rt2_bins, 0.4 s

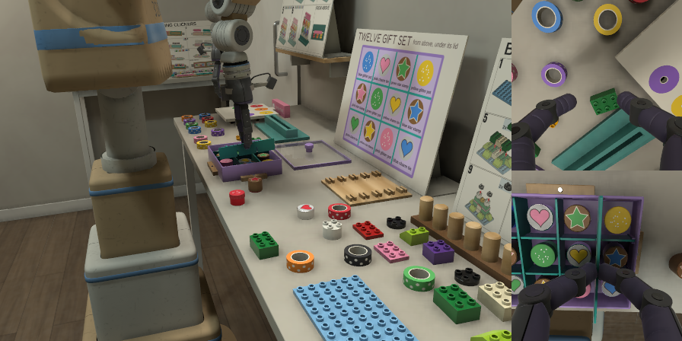R 266 -96 73, 7 1 -100, -1 -100 -1, 0, tips 0 -6 146, 0 7 146. L 307 328 121, 0 0 -100, 66 75 0, 38, tips 0 27 146, 0 -27 147. Base. Camera 34 -1100 363, 23 92 -33, 96 -26 -5

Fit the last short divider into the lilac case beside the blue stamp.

0 126 128 124 128 128 128 255 128 128 128 128 128 128 128 128 128 128 128 128 178 128 128 128 128 128 128 128 128 128
